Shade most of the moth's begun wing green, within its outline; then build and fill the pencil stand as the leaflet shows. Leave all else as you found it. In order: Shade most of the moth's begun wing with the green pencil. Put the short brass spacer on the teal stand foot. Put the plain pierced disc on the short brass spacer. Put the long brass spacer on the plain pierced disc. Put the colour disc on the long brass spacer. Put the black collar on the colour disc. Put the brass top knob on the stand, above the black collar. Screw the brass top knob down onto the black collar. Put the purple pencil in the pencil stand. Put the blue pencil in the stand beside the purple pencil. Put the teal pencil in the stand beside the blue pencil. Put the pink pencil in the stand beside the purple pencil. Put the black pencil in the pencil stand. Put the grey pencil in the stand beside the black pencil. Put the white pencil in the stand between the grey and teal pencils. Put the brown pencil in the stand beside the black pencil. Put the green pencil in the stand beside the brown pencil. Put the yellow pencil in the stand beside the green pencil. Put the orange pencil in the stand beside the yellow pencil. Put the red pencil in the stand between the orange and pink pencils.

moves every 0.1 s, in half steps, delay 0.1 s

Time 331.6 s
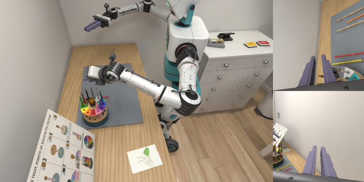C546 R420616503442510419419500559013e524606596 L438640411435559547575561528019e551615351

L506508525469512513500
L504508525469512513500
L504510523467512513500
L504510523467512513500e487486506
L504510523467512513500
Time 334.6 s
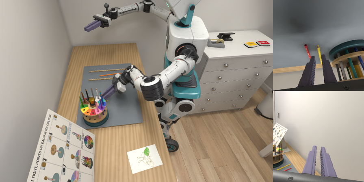C546 R420616503442510419419500559013e524606596 L450690423428568485521500402019e519614367

L498506498
L499512496
L501520494498500498500
L501524494
L498524498
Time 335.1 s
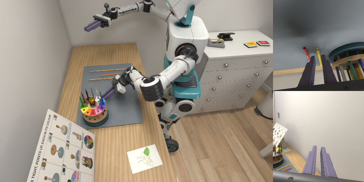C546 R420616503442510419419500559013e524606596 L450693422429568484521500402019e519615367

L500518500
L500510500
hold
hold
L500500500500500500481
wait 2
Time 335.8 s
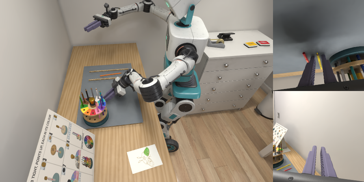C546 R420616503442510419419500559013e524606596 L450697421429568484521500402019e518617368

hold
hold
hold
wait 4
L500492500
L500482500
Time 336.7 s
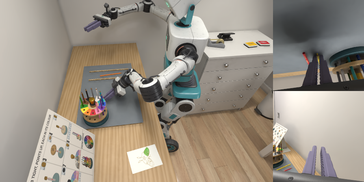C546 R420616503442510419419500559013e524606596 L450697421429569484521500402006e518617368

L498462498504496501500
L497442493510494500500
L494420489517492497500
L492408485523488498500
L491402482529486499500e554470468
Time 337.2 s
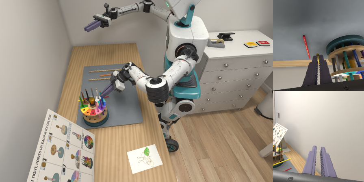C546 R420616503442510419419500559013e524606596 L449681420430571487527509404006e524612363

L487398482531486497500e551476472
L487398482531484497500e542484479
L487400480531484497500
L487402480531484497500
L489406480531484495500
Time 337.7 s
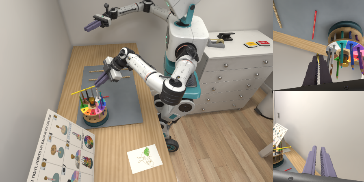C546 R420616503442510419419500559013e524606596 L446653414433574499540535415006e536607356

L489420480531482495500
L489434480530482493500
L489446480530482491500
L489454480530482491500
L489456478532482491500
